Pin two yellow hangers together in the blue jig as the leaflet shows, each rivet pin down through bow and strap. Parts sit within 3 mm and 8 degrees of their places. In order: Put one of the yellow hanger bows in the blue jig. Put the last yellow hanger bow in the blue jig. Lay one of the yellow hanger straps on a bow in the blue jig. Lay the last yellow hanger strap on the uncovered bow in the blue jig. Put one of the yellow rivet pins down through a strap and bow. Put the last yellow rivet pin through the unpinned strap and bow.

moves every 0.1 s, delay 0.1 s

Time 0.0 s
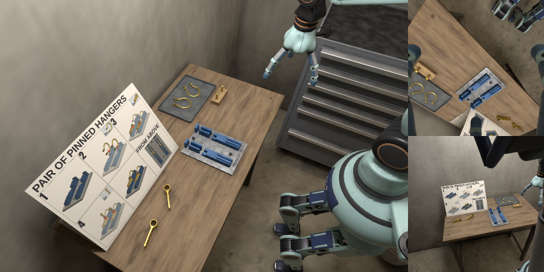C554 R571644414500600500479500402142t500418647i571541647m429541647e621555348

hold
B505498500
B517492500
B529486500
B536484500
B532486500
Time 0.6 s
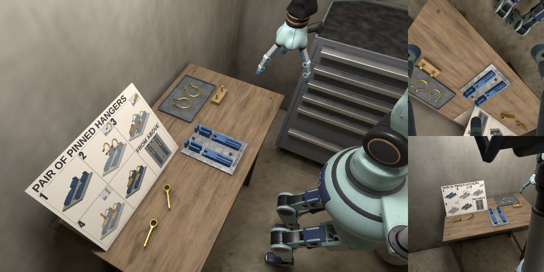C554 R563644420500600500479500402142t500418647i571541647m429541647e616555352

B520491500
hold
hold
hold
hold
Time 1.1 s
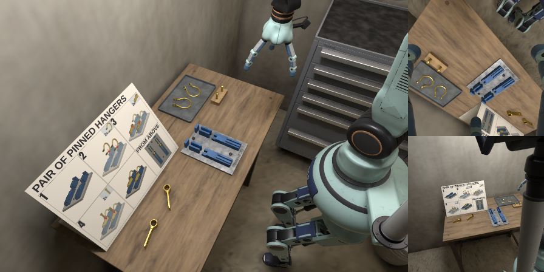C554 R557643424500600500479500402142t500418647i571541647m429541647e607555359

hold
hold
hold
hold
hold
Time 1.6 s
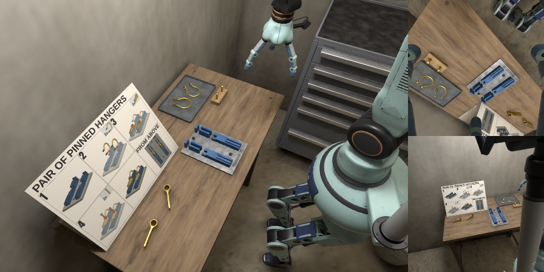C554 R557644424500600500479500402142t500418647i571541647m429541647e608555358

hold
hold
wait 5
R496505503500504500500t500505500i495497500m505497500
R490510507500508500500t500512500i490494500m510494500
R481519514500515500500i490494500m510494500
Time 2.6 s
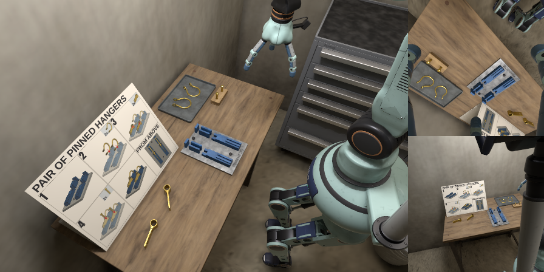C554 R557644425500600500477500403142t500419647i570540647m430540647e607555359

R473526521500522500500t500509499i491495499m509495499
R466533525500527500500t500506500i491495500m509495500
R462537528500531501500t500506500i490495500m510495500
R461539530501533501500t500506500i490494500m510494500
R461539530501533501500t500507500i490494500m510494500
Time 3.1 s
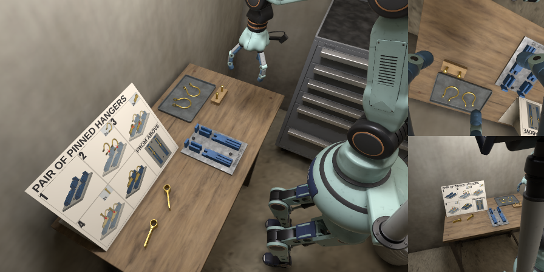C554 R541659436500600499438500421111t500434647i554531647m446531647e592561376

R460540529501533501500t500508500i490494500m510494500
R460540530501533501500t500508500i490494499m510494499
R460540530501533501500t500508500i490494495m510494495
R460539530501532501500t500508500i490494491m510494491
R461538529500532501500t500509500i488493487m512493487
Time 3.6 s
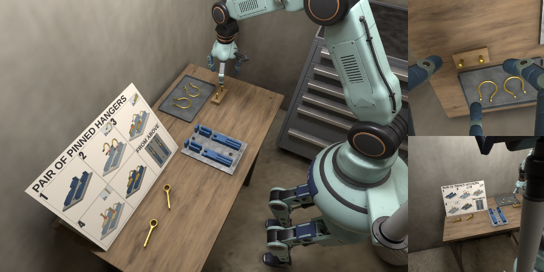C554 R520681453501600500404501473079t500446647i538522645m462522645e572578396

R463536527500530501500t500511495i490494490m510494490
R468532523501526501500t500512492i490495495m510495495
R474526519501521501500t500512489i491495499m509495499
R482517513501515501500t500513490i495497499m505497499
R489511508501509501500t500510493i495497499m505497499
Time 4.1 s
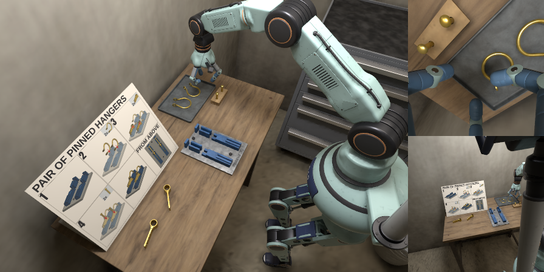C554 R502699466501600499403501523043t500463639i523513633m477513633e558602410

R495505504501504501500t500507497i496498500m504498500
Rt500505499
Rt500504500i498499500m502499500
Rt500504500
Ri498499499m502499499
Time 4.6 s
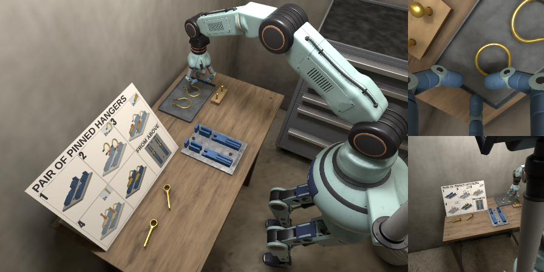C554 R499702468500600500405500532026t500475632i517510633m483510633e556607412

R499502500t500504500i499500500m500499500
R499506501t500502499i497498498m503498498
R499513501t500503500i501500500m499500500
R500519501
R500522501
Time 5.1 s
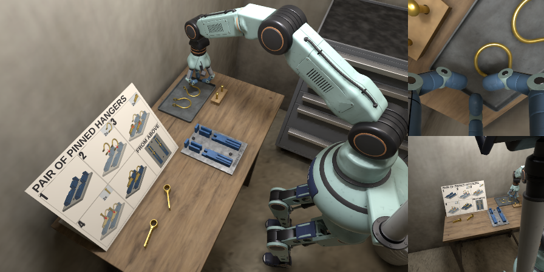C554 R499705469500600500405500532020t500480632i515509632m485509632e556609412

R499522502500499501500
R499519501
R500514501
R499509500
R499504500
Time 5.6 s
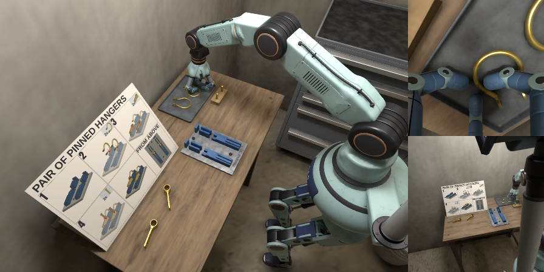C554 R499716469500600500405500531022t500481632i517509632m483509632e554615414

hold
hold
Rt500505500i496498500m504498500
hold
Ri496498500m504498500
Rt500504500i496498500m504498500
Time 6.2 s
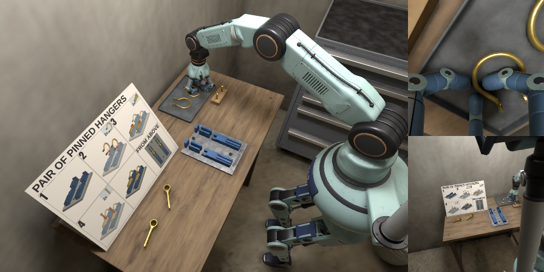C554 R498717469500600500405500531016t500485633i514508632m486508632e554615415

Rt500504500i496498500m504498500
Rt500504500i496498500m504498500
Rt500504500i496498500m504498500
Rt500500499i499499499m501500499
Rt500501499i498498498m502499498
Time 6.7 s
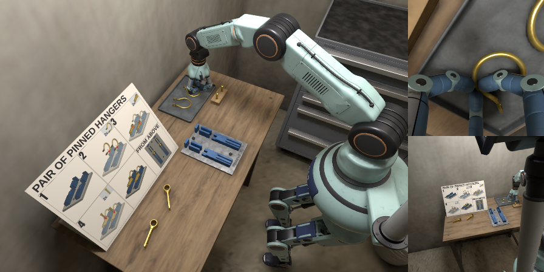C554 R498717469500600500405500531006t500490633i510506633m490506633e554615415

hold
Rt500501499
hold
Rm501500500
hold
R500498500499500501500
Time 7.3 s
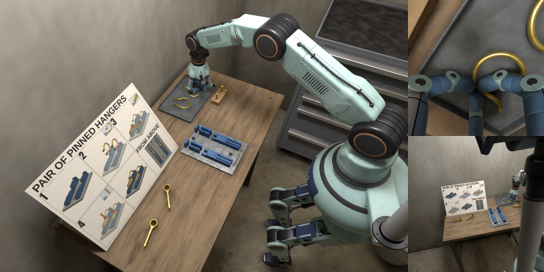C554 R498717469500600500405500531006t500490632i510506633m491505632e554615415

R500495500498500502500
R499491500496500504500
R499489499494500507500
R499488499491500509500
R499489498490500510500
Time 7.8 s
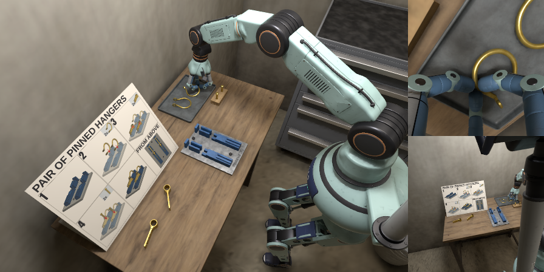C554 R498713469491599493405494531006t500489632i510506633m491505632e556613416

R498491498492500509500
R498494499494500507500
R499497500496500504500
R500499500
hold
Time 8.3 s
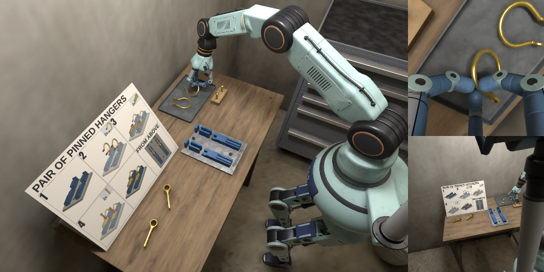C554 R497709468479596482406486532006t500489632i510506633m490505632e560612419

hold
Ri497499498m502500498
Rt500502499m503499498
R500497500i496498498
R500493500500501500500
R501486497498505499500t500502499i496497497
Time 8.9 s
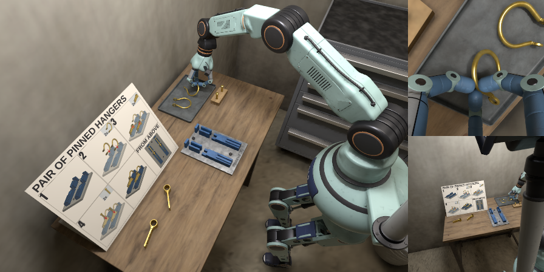C554 R496709468479596481406486532006t500490632i510506633m490504632e560612419

R501480494496511498500
R501475488492521496500
R502471482488530493500
R503472477486536491500m504500498
R504476473484539490500t500503498i495497497
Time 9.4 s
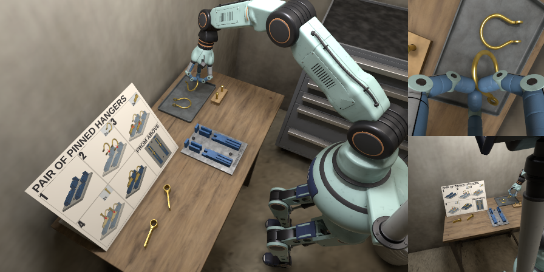C554 R497697463479595477420497560005t500490632i510506632m490504632e562604416

R505483469484541488500
R505490467483541487500
R505495464483540486500
R505498462483540485500
R504499461483540484500
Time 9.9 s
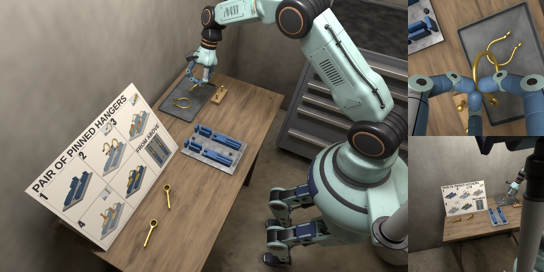C554 R499689445477591465486532594005t500490632i510506632m491504632e565593408

R505499462483539483500
R505500462483538482500
R505501461483537482500
R504503462482536481500
R504504462482536479500
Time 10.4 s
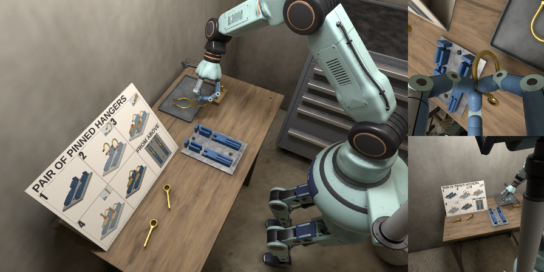C554 R502689423476586454561550562004t500491632i510506632m491504632e566585401

R504505466484533480500
R504506471487528483500
R503505480490519488500
R502503488493512492500i496496497m504501498
R501501494
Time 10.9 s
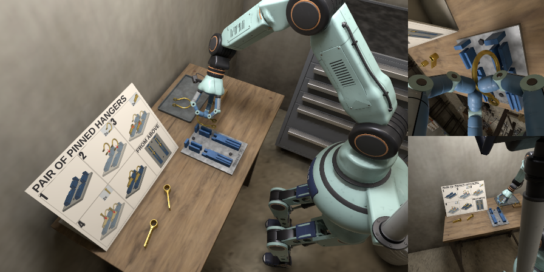C554 R503692406475580445594534505004t500491632i510506632m491504632e566583396

R500500498499501499500t500502499i497497498m503502499
hold
Rt500502498
R500501500
R500503499501502501500
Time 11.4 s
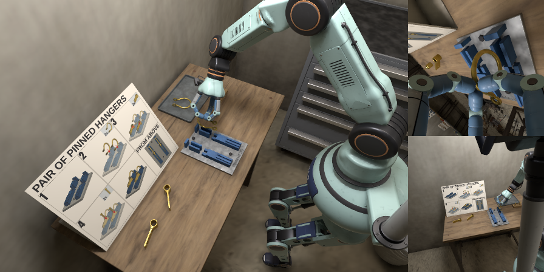C554 R504692405475579444595530500004t500491632i510506632m491505632e566583396

R501507499501503502500
R501511500501503502500
R501515500
R501516500
R500514500
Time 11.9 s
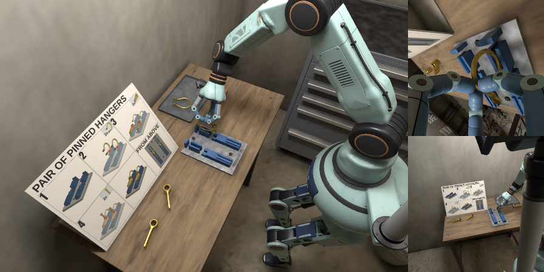C554 R504697405471579446595532496005t500491632i510506632m491505632e565584397

R501510500
R501506499
hold
hold
R500501500500501500500i496497497m503500498
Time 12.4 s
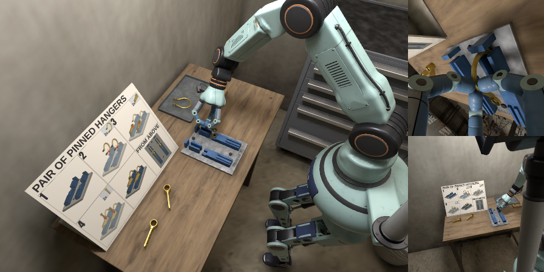C554 R504701404471579446594533496005t500490632i510506632m491505632e563586398

Rt500503498i495497497m504500498
hold
Ri496497498m503500498
Rt500501499i499499499m501500499
Rt500499500i501500500m499501500
Rt500496500i503502500m497502500
Rt500494500i505503500m495503500
Rt500491501i507504501m492505501
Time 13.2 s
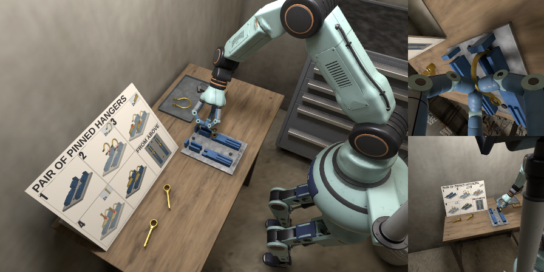C554 R504701404470579446594533496007t500489632i511506632m490505631e563586398

Ri504503501m494504501
hold
Rt500499500
hold
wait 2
R500498501
